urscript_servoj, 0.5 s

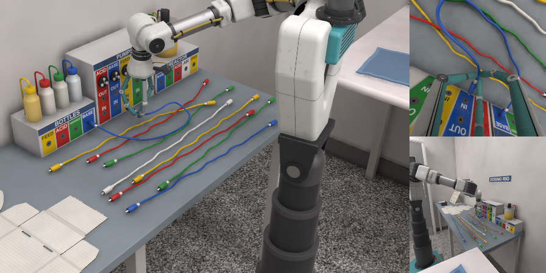R joints 67 45 -88 97 66 -75 -24, 609 -236 828, 10 -2 -100, 18 98 0, 7, tips 0 -6 200, 8 6 200, -8 10 199. Torso joints 427. Base. Camera -275 1092 1795, 37 -75 -55, -89 -46 3
servoj([1.1776, 0.7802, -1.5443, 1.6907, 1.1542, -1.3134, -0.4212])
rq_move(245)
set_thumb([0.000, -0.006, 0.200])
set_index([0.008, 0.006, 0.200])
set_middle([-0.008, 0.010, 0.199])
set_torso([0.427])
set_base([0.000, 0.000, 0.0000])

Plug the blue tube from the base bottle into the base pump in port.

servoj([1.1712, 0.7412, -1.5509, 1.6218, 1.1465, -1.2877, -0.4683])
rq_move(255)
set_thumb([0.000, 0.002, 0.197])
set_index([-0.001, 0.000, 0.196])
set_middle([-0.005, 0.003, 0.197])
set_base([0.000, 0.000, -0.0001])
